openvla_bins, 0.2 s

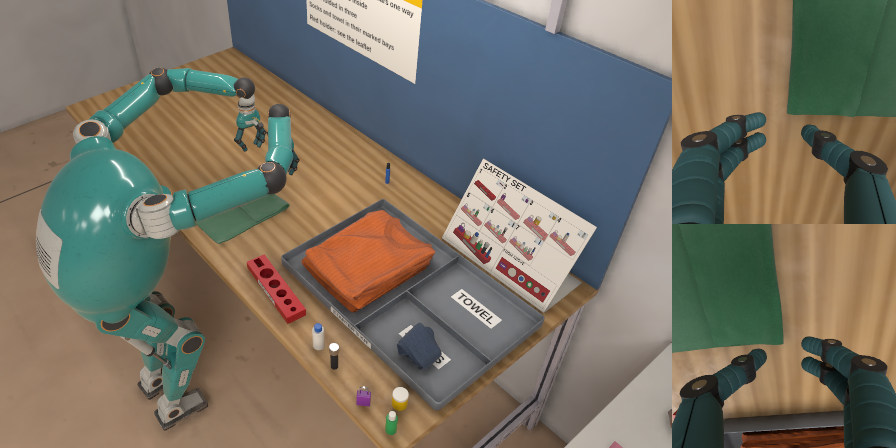R -184 -179 2190, -1 73 68, 80 -40 44, 35, tips 0 -26 146, 12 25 147, -12 25 147. L -310 -289 2306, 0 73 68, -78 43 -46, 35, tips 0 26 146, 12 -26 147, -12 -26 147. Base. Camera 1488, -1 -74 -68

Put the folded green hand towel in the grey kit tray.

128 130 129 128 128 128 70 128 128 128 128 128 128 128 128 128 128 130 129 128 128 128 71 128 128 128 128 128 128 128 128 128 128 128 128
